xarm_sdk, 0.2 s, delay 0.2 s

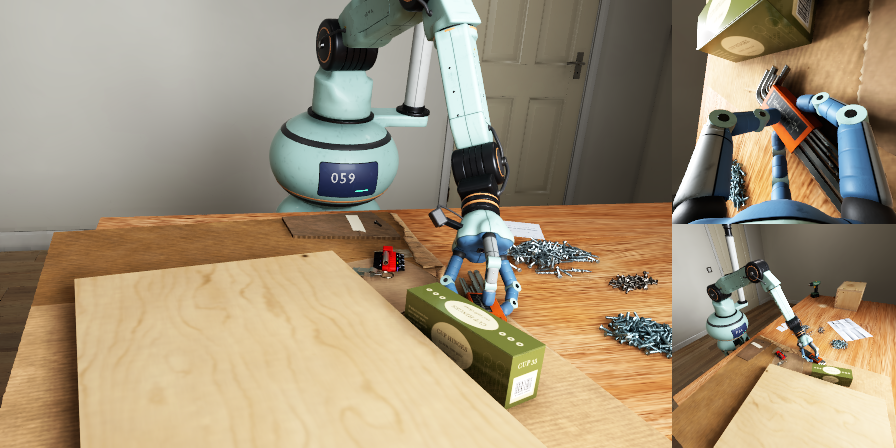R 695 40 804, 74 -23 -64, -62 16 -77, 30, tips 0 -13 140, 28 9 145, -27 7 145. Camera 1397 -377 1185, -91 24 -32, 24 97 5
arm.set_servo_cartesian([694.7, 40.0, 804.0, -129.5, -1.5, -106.0])
arm.set_gripper_position(181)
arm.move_thumb(0.0, -12.8, 139.8)
arm.move_index(27.6, 8.8, 144.9)
arm.move_middle(-26.9, 7.1, 144.5)

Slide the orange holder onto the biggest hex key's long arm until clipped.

arm.set_servo_cartesian([693.8, 39.5, 804.0, -129.5, -1.5, -106.0])
arm.set_gripper_position(239)
arm.move_thumb(0.0, -20.5, 141.0)
arm.move_index(32.5, 12.0, 145.1)
arm.move_middle(-31.6, 10.1, 145.0)
